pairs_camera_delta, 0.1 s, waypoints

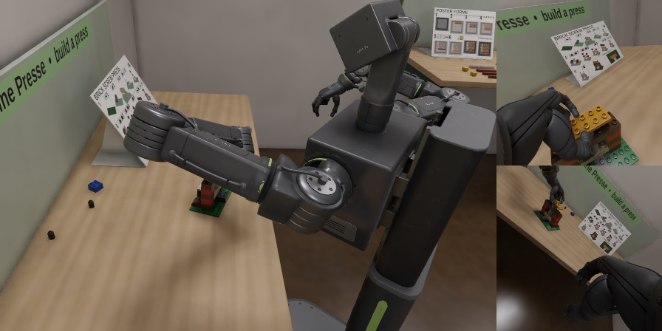R 277 -188 1273, -8 82 56, -100 -7 -4, 40, tips 13 13 105, 20 65 105, 5 65 105, -9 34 55, -18 33 50. L -106 3 1073, 2 53 85, 95 25 -18, 17, tips 16 -19 91, 15 -58 91, 5 -38 52, -8 -36 47, -18 -35 42. Base. Camera 737, 8 -83 -56

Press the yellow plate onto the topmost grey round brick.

R: position x=-1 y=+0 z=+1 rotation rx=+0.1 ry=-0.6 rz=-0.2 grip=-1 thumb thumb_x=+0 thumb_y=+0 thumb_z=+0 index index_x=+1 index_y=+0 index_z=+0 middle middle_x=+0 middle_y=+1 middle_z=+1 ring ring_x=+0 ring_y=+0 ring_z=-1 little little_x=+1 little_y=+0 little_z=-1 | L: position x=+1 y=-6 z=-2 rotation rx=-0.5 ry=-0.3 rz=-0.2 grip=-15 thumb thumb_x=-2 thumb_y=-14 thumb_z=-5 index index_x=+2 index_y=+16 index_z=-6 middle middle_x=+0 middle_y=+0 middle_z=+0 ring ring_x=+0 ring_y=+0 ring_z=+0 little little_x=+1 little_y=+2 little_z=+1 | base forward=+0 left=+0 turn_left=+0.0
